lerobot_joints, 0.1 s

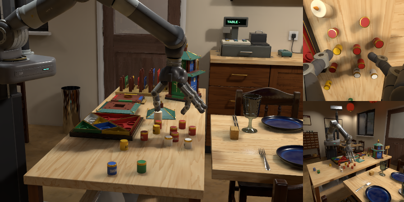R joints -18 55 14 70 -31 66 -2, 673 298 107, -1 0 -100, 96 29 -1, 84, tips 0 -62 176, 30 125 157, 0 46 178, -30 125 157. Torso joints 818. Base. Camera 1417 -949 515, -54 80 -25, 83 56 2
{"j1.pos": -17.9, "j2.pos": 55.3, "j3.pos": 13.6, "j4.pos": 70.3, "j5.pos": -31.0, "j6.pos": 66.0, "j7.pos": -2.0, "grip.pos": 55, "thumb_x.pos": 0.0, "thumb_y.pos": -61.8, "thumb_z.pos": 176.2, "index_x.pos": 30.3, "index_y.pos": 124.7, "index_z.pos": 157.0, "middle_x.pos": 0.0, "middle_y.pos": 45.6, "middle_z.pos": 178.2, "ring_x.pos": -30.3, "ring_y.pos": 124.7, "ring_z.pos": 156.8, "t1.pos": 817.7, "forward.pos": 0.0, "left.pos": 0.0, "turn_left.pos": 0.0}

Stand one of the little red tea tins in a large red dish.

{"j1.pos": -19.5, "j2.pos": 60.8, "j3.pos": 12.4, "j4.pos": 59.5, "j5.pos": -32.0, "j6.pos": 71.4, "j7.pos": -3.2, "grip.pos": 43, "thumb_x.pos": 0.0, "thumb_y.pos": -51.8, "thumb_z.pos": 176.2, "index_x.pos": 30.3, "index_y.pos": 124.7, "index_z.pos": 157.1, "middle_x.pos": 0.0, "middle_y.pos": 33.6, "middle_z.pos": 178.2, "ring_x.pos": -30.3, "ring_y.pos": 124.8, "ring_z.pos": 156.4, "t1.pos": 817.7, "forward.pos": -0.2, "left.pos": 0.0, "turn_left.pos": 0.0}
